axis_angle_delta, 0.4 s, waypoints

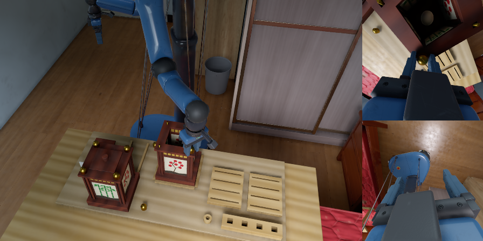R 310 -225 984, 0 0 -100, 0 -100 0, 94. L 5 676 1000, 4 -10 -99, -94 -35 0, 31. Base. Camera 202 1395 1940, -15 -67 -72, -98 22 0

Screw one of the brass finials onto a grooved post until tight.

right position: 0.0 0.0 0.0
left position: 0.0 0.0 0.2; rotation: 0.04 0.04 1.00 30.7
base: 0.0 0.0 0.0
